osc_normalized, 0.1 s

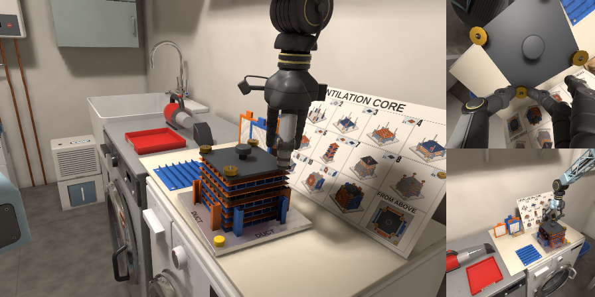R 607 -249 174, 0 0 -100, 87 50 0, 18, tips 0 -20 174, 30 95 177, 0 21 177, -30 95 176. Base. Camera 92 -519 402, 71 60 -36, 65 -76 3

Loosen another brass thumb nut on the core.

[0.000, 0.000, 0.000, 0.000, 0.000, 0.000, 0.72, 0.000, -0.036, 0.011, 0.000, 0.000, 0.000, 0.000, 0.050, 0.010, 0.000, 0.000, 0.000, 0.000, 0.000, 0.000]
